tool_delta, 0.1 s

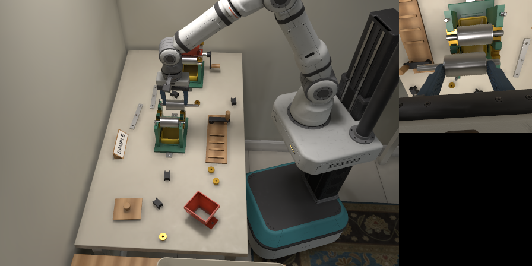R -94 963 940, 2 100 0, -100 2 6, 68. Base. Camera 1142, 0 77 63, 100 1 0

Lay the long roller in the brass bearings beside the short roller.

R496519509499500500490 B500500500
